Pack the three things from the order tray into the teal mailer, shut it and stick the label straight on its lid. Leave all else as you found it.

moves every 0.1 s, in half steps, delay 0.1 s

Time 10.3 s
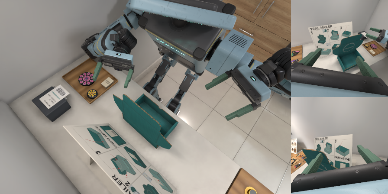C560 R474633345476507403403501524110e439677433 L562614317419550469472513595110e667634337

hold
R500494500e493484503 L500494500
R500480502e484454511 L502480502e503480504
R500462502e481430516 L502464502e505460507
R500450502498500500500e483418516 L500450502498500500500e506444511
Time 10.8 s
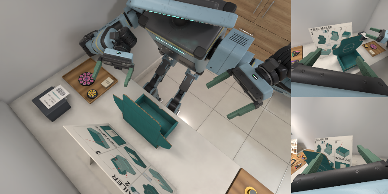C560 R474630346476507403403501524110e437673434 L562611317419550469472513595110e667632337

R500450500e486424513 L500450502e507442513
R500458500e492436510 L500456500e506450511
R500462500e496444509 L500462498e506454509
R498462500e494444511 L500464498e506454509
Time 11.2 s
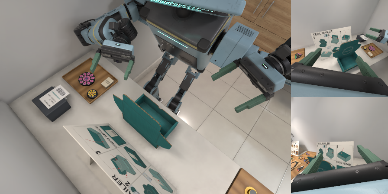C560 R475620345476506403403501524110e434657436 L563600317419549469472514595110e668620340

R496468503e495444515 L498466502e506458509
R498504502 L499496506e500502500
R496496503
L499490506
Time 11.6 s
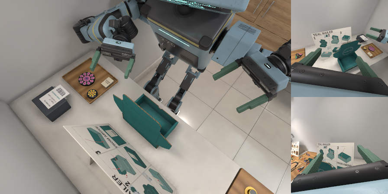C560 R475618345476506403403501524110e434652437 L563598317419549469472514595110e669617340

hold
hold
hold
B499503499
B497508496
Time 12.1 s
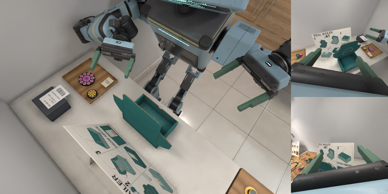C560 R475618345476506403403501524110e434652437 L563598317419549469472514595110e669617340

B495513493
B494517490
B493522488
B491526485
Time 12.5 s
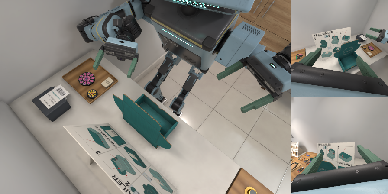C560 R478618346474506404403501526110e439652438 L565598316418549470474514596110e672616337

B489529483
B489532481
B488534480
B487536479
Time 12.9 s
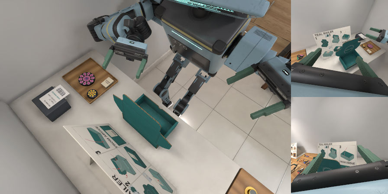C560 R486617346469506405405501532110e451652440 L571598311417549475480514597110e678616327

B487537478
B487538478
B488537479
B488536479
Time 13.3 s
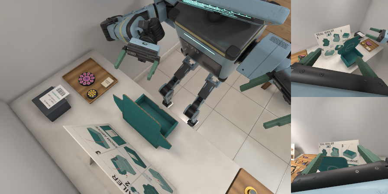C560 R496617346462506408407501538110e467652442 L579598305415549481486514598110e686616314

B488534479
B489531481
B490528483
B491526485
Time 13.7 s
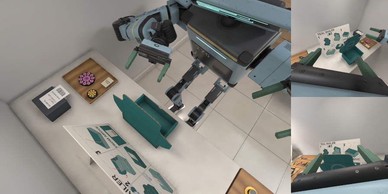C560 R505617345457506410410501543110e482652443 L585598299414549486492514599110e693616302

B492522487
B494517490
B495513492
B497508495
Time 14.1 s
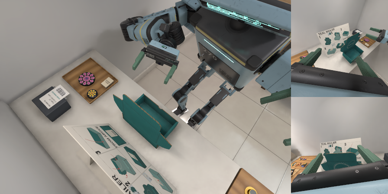C560 R510617344454506412412501547110e492652443 L588598295414549489496514599110e697616293

hold
hold
hold
L500500500
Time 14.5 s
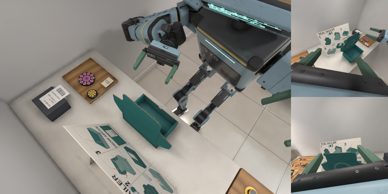C560 R510618344453506412412501547110e494652443 L588598295414549490496514599110e697617292

L503502493
L503504483502500502500
L501506471504502501500
L501512461506504501500
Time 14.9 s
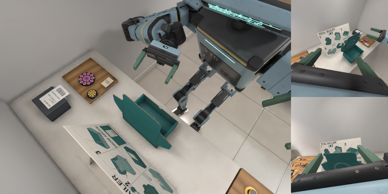C560 R511618344453506412412501547110e493652443 L589599293413549491497513599110e697618291

L501518453509504502500
L500526447509504502500
Re500500500 L497536443509508502500e483552487
L489544443511510502500e474560481
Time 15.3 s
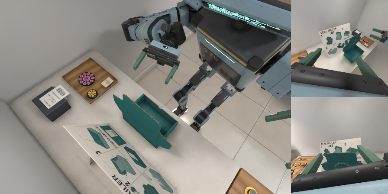C560 R511618344453506412412501547110e494652443 L589603282412548497500507600110e695626289

L479552445511514502500e466560480
L470564449510518500500e457560480
L461572457508520500500e452560481
L451576469508522500500
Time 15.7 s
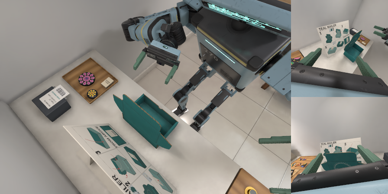C560 R511618344453506412412501547110e494652443 L584616270412547512513499599110e688639285

L442578483506526501500
L434578496504528501500e432544485
L426578508502528500500e430534487
L424572519500530498500e427528490
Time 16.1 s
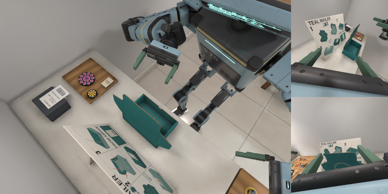C560 R511617344453506412412501547110e493652443 L570633268417545532533495594110e674651281

L426568526498530498500e423522490
L429560534496530499500e427516494
L436554537496528501500e434510496
L444546537494526501500e441506499
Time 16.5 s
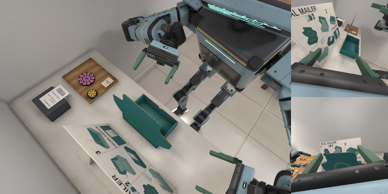C560 R511618344453506412412501547110e494652443 L554647274427547549554496584110e658656279

L452538536494522499500e447502500
L459530532496518499500e455500500
L470522524496514499500e465500501
L481516518496510499500e478498500
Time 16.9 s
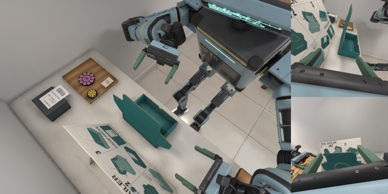C560 R511618344453506412412501547110e494652443 L544655281436549559567499574110e646657279

L490508510498506500500
hold
hold
hold
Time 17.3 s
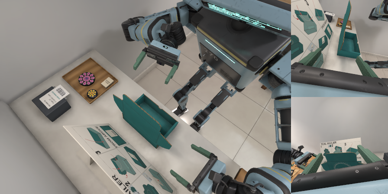C560 R511617344453506412412501547110e494652443 L542657283438550561570500572110e642657279

hold
R500498500498500500500
R498492498496500499500
R493484497491500498500
R491478496485500499500e499500504
R491472496481498497500e499500506
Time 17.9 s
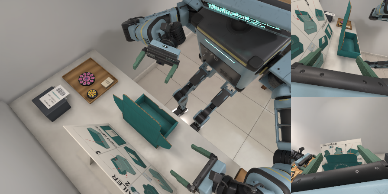C560 R510616344453503412412503547110e494653443 L542657283438550561570500572110e642657279

R489462496477498498500e498502509
R485454497471496499500e500504510
R485450499469494500500e500506510
R486446501467494500500e500506508
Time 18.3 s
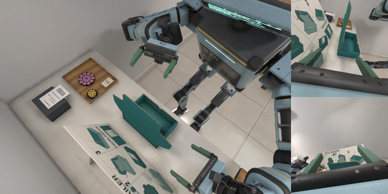C560 R507608343455488412411512544110e493653444 L542657283438550560570500572110e643657279

R489442504465492501500e500506510
R489440508464488503500e500506512
R492440510465486507500e499506515
R494442513465484509500e501506514
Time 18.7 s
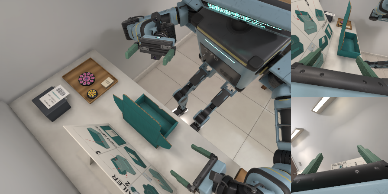C560 R505595344461466415408522534110e493654447 L542657283438550560570500572110e643657279

R501444514468482512500e501506514
R505454515472480515500e501508514
R509464515477478517500e501508516
R512474512483476519500e501508516
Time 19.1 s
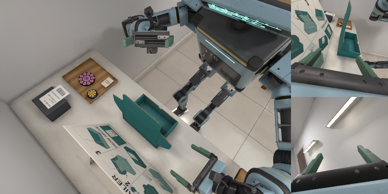C560 R505584347476444421403519516110e493655450 L542657283438550560570500572110e643657279

R516486507490474522500e501508516
R517502503499474525500e501508518
R514518497507476525500e501508518
R509536492517478523500e501508518
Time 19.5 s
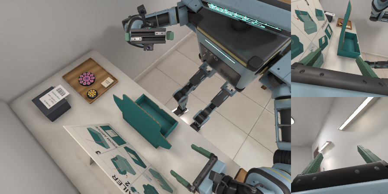C560 R508581348501436423400504496110e493656454 L542657283438550560570500572110e643657279

R499554486527482521500e501506518
R491566483532486518500e501504518
R478582482541490514500e501506518
R464596482547494511500e501504518
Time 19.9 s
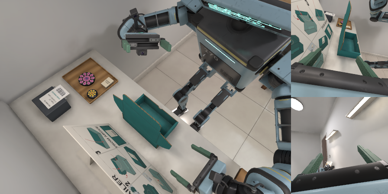C560 R508592346521453414402490482110e494658458 L542657283438550560570500572110e643657279

R449606487552502508500e502502520
R436612496556508504500e502502520
R423616504559516499500e499500518
R413618515558522495500e499500518
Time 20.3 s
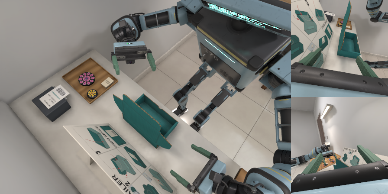C560 R497615344522490403403493479110e494659462 L542657283438550560570500572110e643657279

R404616529557528491500e501500518
R402610541557532489500e503500516
R402604553555536487500e501498514
R404596563550540486500e501500514
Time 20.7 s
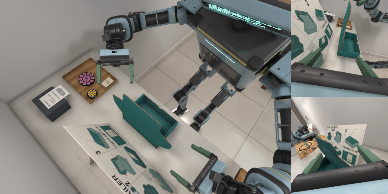C560 R477640350503532405400505498110e495660465 L542657283438550560570500572110e643657279

R408590573546544485500e503502514
R413578580542544486500e502500512
R422566582538544487500e502500512
R432558582534542487500e500500510
